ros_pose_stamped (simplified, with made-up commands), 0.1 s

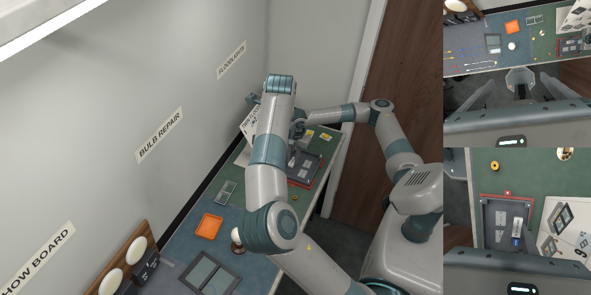R 542 -468 68, 0 0 -100, 100 -6 0, 23. L 461 -7 548, 0 0 -100, 0 -100 0, 128. Base. Camera 208 673 1329, 38 -60 -71, -87 -49 -6
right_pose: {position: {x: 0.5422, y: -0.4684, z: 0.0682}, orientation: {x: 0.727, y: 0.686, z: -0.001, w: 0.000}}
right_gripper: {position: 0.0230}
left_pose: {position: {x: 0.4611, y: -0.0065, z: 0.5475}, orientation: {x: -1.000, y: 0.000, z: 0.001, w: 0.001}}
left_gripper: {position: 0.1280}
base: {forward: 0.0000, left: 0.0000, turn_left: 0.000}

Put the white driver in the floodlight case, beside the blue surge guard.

right_pose: {position: {x: 0.5445, y: -0.4645, z: 0.0437}, orientation: {x: 0.709, y: 0.705, z: -0.001, w: -0.001}}
right_gripper: {position: 0.0151}
left_pose: {position: {x: 0.4607, y: -0.0069, z: 0.5478}, orientation: {x: -1.000, y: 0.000, z: 0.000, w: 0.001}}
base: {forward: 0.0000, left: -0.0001, turn_left: 0.000}
